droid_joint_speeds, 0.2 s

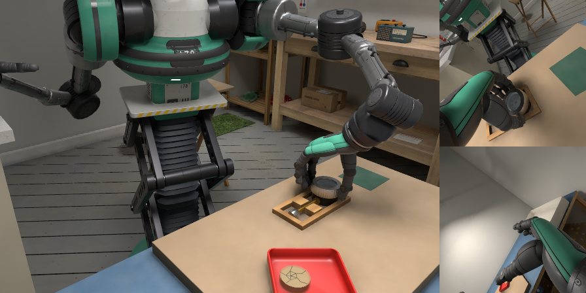R joints -30 3 65 143 -70 48 -143, 318 -386 1099, 70 71 10, 71 -70 4, 96, tips 15 -12 123, 21 106 124, 4 106 125, -13 107 122, -28 104 102. L joints 95 20 -103 49 124 -105 -135, 523 152 876, -1 0 -100, 96 27 -1, 58, tips 15 -10 124, 20 -84 125, 4 -82 125, -12 -77 122, -27 -80 109. Torso joints 236. Base. Camera 1026 -291 1248, -84 36 -41, 39 92 1

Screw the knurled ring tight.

[0.00, 0.00, 0.00, 0.00, 0.00, 0.00, 0.00, 0.00, 0.000, 0.000, 0.000, 0.000, 0.000, 0.000, 0.000, 0.000, 0.000, 0.000, 0.000, 0.000, 0.000, 0.000, 0.000, -0.02, 0.66, 0.15, 0.68, 0.41, 0.88, 1.54, 0.29, -0.003, 0.020, 0.000, 0.005, -0.009, 0.000, 0.001, -0.015, 0.000, 0.000, -0.045, 0.000, 0.000, -0.025, 0.000, 0.000, 0.000, 0.000, 0.00]
